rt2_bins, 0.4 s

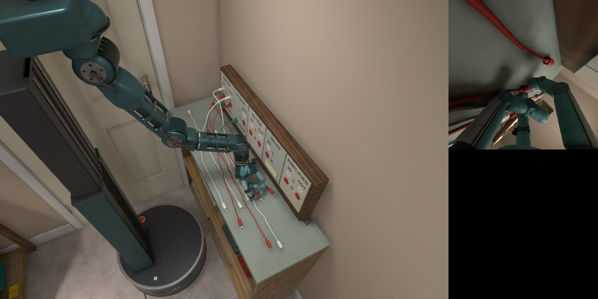R 488 -236 857, 14 -75 -65, 13 -63 76, 26, tips 0 29 106, 15 9 152, -15 9 152. Base. Camera 151 -727 1864, 23 59 -77, 92 -39 -2

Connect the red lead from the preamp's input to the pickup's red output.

0 128 128 124 128 128 128 208 128 128 128 129 128 130 128 128 128 128 128 128
